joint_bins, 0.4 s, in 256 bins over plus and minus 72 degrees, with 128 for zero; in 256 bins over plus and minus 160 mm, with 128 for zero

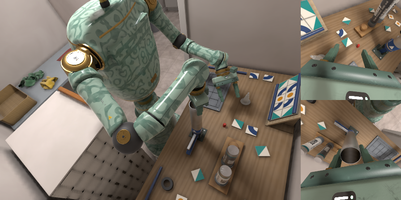R joints 71 30 -74 108 -151 124 166, 415 -111 285, -1 0 -100, -70 72 0, 51. L joints 22 19 -29 87 66 -59 162, 521 89 139, 46 -60 -65, -79 -62 1, 70. Torso joints 419. Base. Camera 546 -448 843, -48 43 -77, 85 46 -27

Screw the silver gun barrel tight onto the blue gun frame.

129 128 127 128 128 127 125 151 128 128 128 128 128 128 128 162 128 128 128 128
